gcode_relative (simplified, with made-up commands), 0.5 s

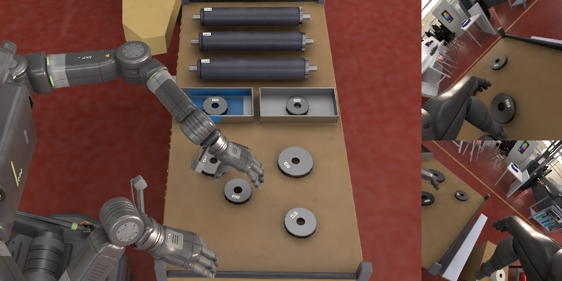R 554 -304 235, 0 0 -100, 100 0 0, 96, tips 15 -12 123, 21 106 124, 4 106 125, -13 107 122, -28 104 102. L 669 8 66, 0 -1 -100, -98 17 0, 96, tips 15 13 123, 21 -106 124, 4 -107 125, -13 -107 122, -28 -104 103. Camera 656 -797 1310, -4 60 -80, 100 3 -3

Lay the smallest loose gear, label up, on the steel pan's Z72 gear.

T2 G91 G1 X1.4 Y-4.4 Z-38.7 A0.3 B0.1 C-0.1 S96.0
